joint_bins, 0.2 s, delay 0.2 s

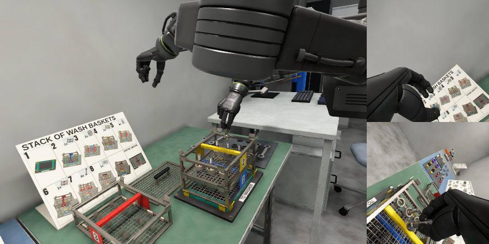R joints 72 22 -83 118 60 -62 1, 397 92 249, 26 0 -97, -1 100 -1, 4, tips 13 30 104, 20 45 105, 5 49 106, -8 36 47, -18 35 43. L joints 111 71 -99 120 54 -60 60, 560 280 431, 37 0 -93, -93 0 -37, 26, tips 12 -20 105, 20 -59 105, 5 -58 105, -9 -34 56, -18 -33 50. Torso joints 859. Base. Camera 97 729 502, 58 -75 -31, -80 -59 -8

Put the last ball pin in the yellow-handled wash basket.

125 117 125 119 123 128 132 0 128 128 128 128 128 128 128 128 128 128 128 128 128 128 128 128 128 128 128 128 128 128 82 128 128 128 128 128 128 128 128 128 128 128 128 128 128 128 128 128 128 128
